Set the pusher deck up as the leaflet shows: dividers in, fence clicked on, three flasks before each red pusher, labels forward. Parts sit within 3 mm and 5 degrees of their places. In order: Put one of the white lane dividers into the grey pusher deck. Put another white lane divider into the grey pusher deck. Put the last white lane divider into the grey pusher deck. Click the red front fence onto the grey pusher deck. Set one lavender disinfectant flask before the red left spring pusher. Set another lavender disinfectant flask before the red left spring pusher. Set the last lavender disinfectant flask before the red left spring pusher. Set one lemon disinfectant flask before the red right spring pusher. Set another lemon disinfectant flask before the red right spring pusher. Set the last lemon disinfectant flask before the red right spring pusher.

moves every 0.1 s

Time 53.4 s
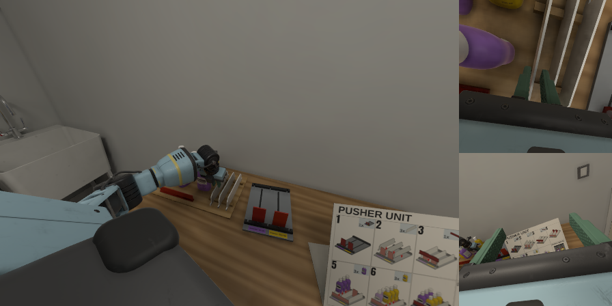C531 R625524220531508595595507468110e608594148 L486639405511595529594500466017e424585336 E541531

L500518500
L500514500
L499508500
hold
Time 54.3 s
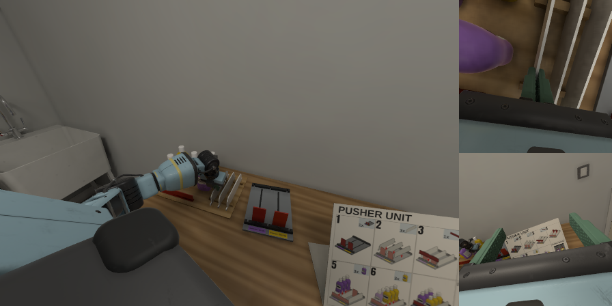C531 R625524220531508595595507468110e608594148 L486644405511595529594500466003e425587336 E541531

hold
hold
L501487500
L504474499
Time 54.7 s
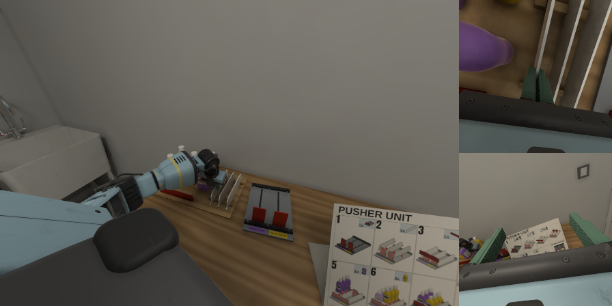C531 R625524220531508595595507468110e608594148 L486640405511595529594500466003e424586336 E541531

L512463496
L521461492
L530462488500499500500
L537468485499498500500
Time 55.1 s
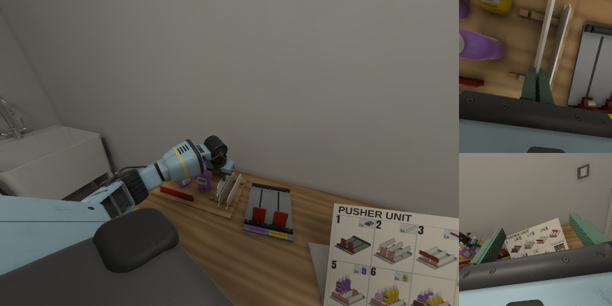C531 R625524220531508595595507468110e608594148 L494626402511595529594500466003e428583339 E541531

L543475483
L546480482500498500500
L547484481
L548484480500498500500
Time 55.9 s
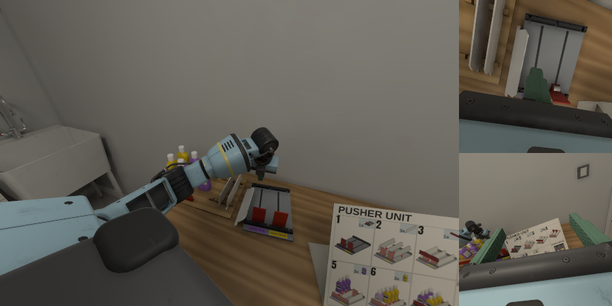C531 R625524220531508595595507468110e608594148 L536612385509595529596500472000e461582342 E541531

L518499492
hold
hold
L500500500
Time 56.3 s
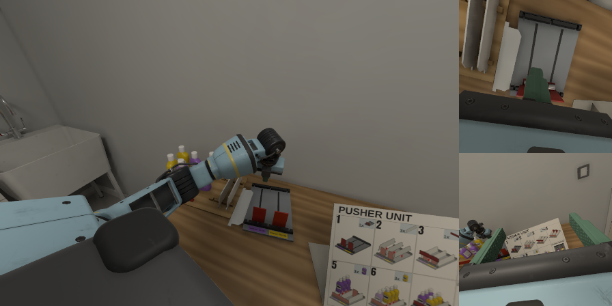C531 R625524220531508595595507468110e608594148 L538611384508595529596500472000e465582341 E541531

hold
L496502497499500501530
L485509491497501501500
L473516484494501502500
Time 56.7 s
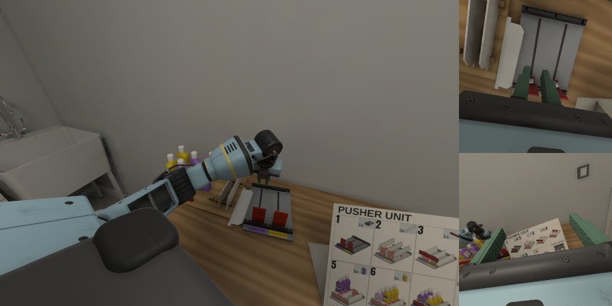C531 R625524220531508595595507468110e608594148 L534614382508596526596500471026e462583341 E541531

L465521478492501502500
L462523476491502502500
L462526476491502503500
L463528477491502503500
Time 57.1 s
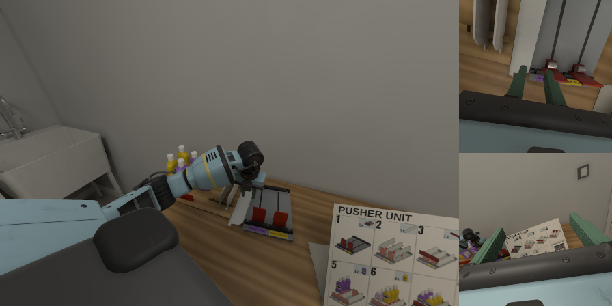C531 R625524220531508595595507469110e608594148 L519624372505599514595500469030e447588340 E541531

L466532478492502503500
L469535481492501503500
L471537482493501503500
L475534484494501502500
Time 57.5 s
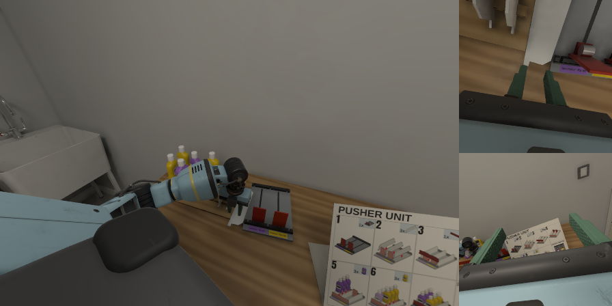C531 R625524220531508595595507469110e608594148 L506639363501600504594500467030e434592335 E541531

L481526488496501501500
L487516492497501501500
L494507496
hold
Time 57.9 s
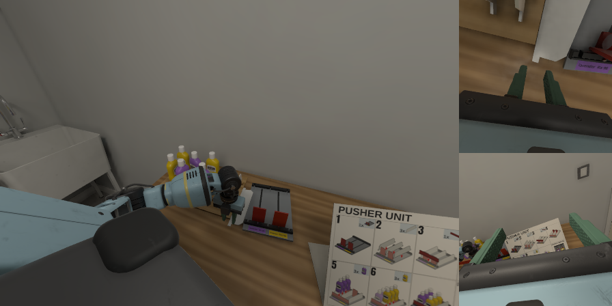C531 R625524220531508595595507468110e608594148 L501645361500600500594500466030e429594333 E541531

hold
L500511501
L499522503
L499525502
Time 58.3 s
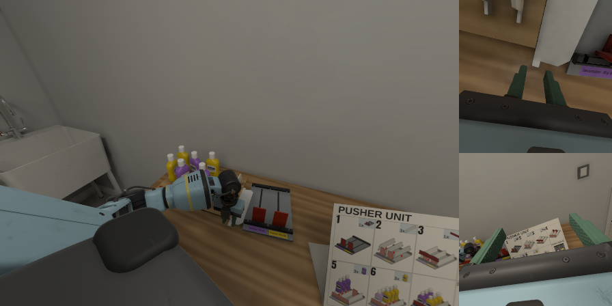C531 R625524220531508595595507468110e608594148 L501650361500600500594500466030e429595332 E541531

L500519501
L500511500
hold
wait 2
L500501500
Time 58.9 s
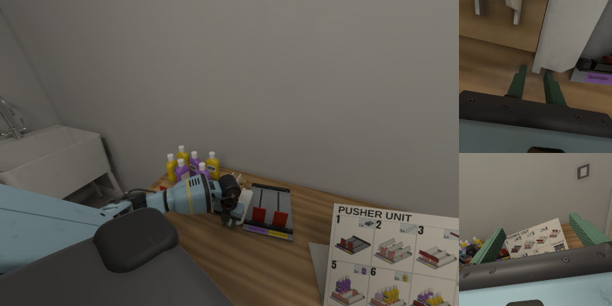C531 R625524220531508595595507468110e608594148 L501655361500600500594500466030e430597331 E541531

L500502500
L499503500
L499504500
L499504500
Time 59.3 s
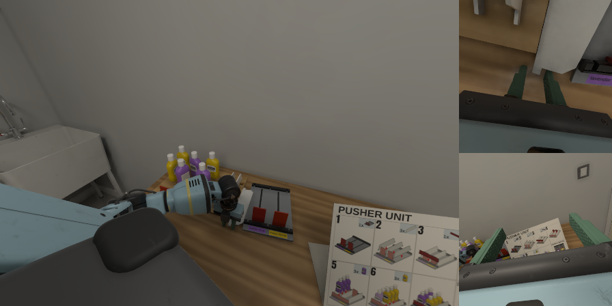C531 R625524220531508595595507468110e608594148 L501656361500600500594500466030e430597331 E541531

L500500500
hold
hold
hold
hold
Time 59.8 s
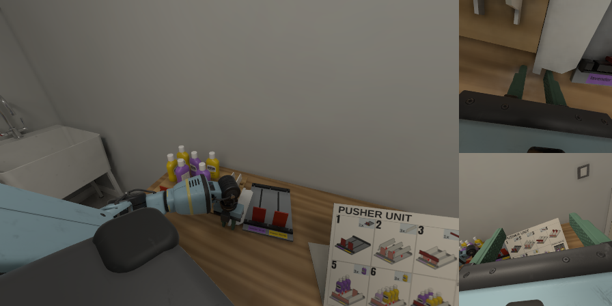C531 R625524220531508595595507468110e608594148 L501656361500600500594500466030e430597331 E541531

hold
hold
L500499500500500500470
hold
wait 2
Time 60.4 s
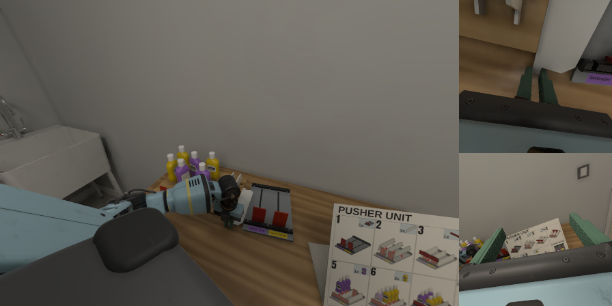C531 R625524220531508595595507468110e608594148 L501656361500600500594500466012e430597331 E541531

hold
hold
L497500492
L495499484
L493499479
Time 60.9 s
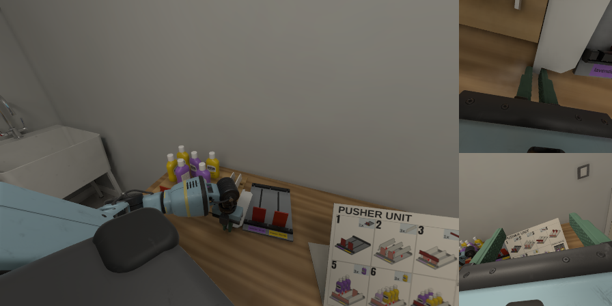C531 R625524220531508595595507468110e608594148 L499655357500600500594500466012e428597331 E541531

L491499477
L490499474
L490499472
L490500471499500500500
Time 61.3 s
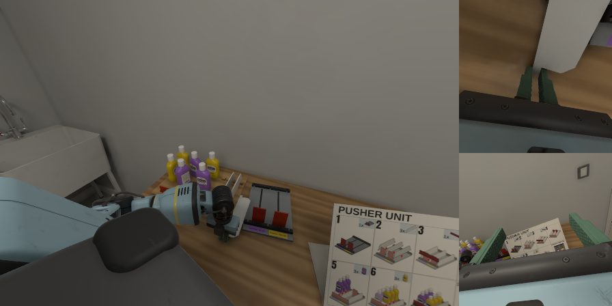C531 R625524220531508595595507468110e608594148 L495655346500600500594500466012e421596328 E541531

L490500471
L490500471
L489500471
L489500471
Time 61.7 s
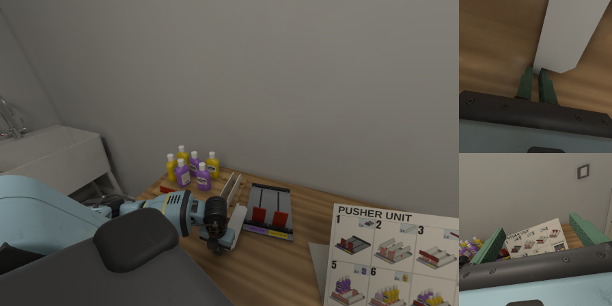C531 R625524220531508595595507468110e608594148 L491655333500600500594500466012e415595326 E541531

L490500471
L490500471
L490499471
L490499474
